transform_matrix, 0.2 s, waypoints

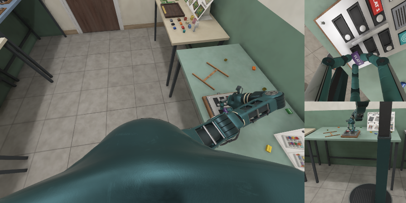R 311 -490 939, 0 0 -100, -84 -54 0, 24, tips 0 -19 152, 20 12 153, -16 9 153. Base. Head -7 62. Camera 91 -8 1572, 47 -5 -88, -12 -99 0
matrix: 0.538 -0.843 0.002 0.311 -0.843 -0.538 0.003 -0.490 -0.002 -0.003 -1.000 0.939; gripper: 0.024; thumb: 0.000 -0.019 0.152; index: 0.020 0.012 0.153; middle: -0.016 0.009 0.153
base: 0.000 0.000 0.000
head: -0.117 1.083

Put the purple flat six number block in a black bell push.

matrix: 0.538 -0.843 0.000 0.313 -0.843 -0.538 0.003 -0.490 -0.003 -0.001 -1.000 0.939; gripper: 0.009; thumb: 0.000 -0.018 0.152; index: 0.004 0.002 0.144; middle: -0.013 0.007 0.151
base: -0.005 0.000 0.003
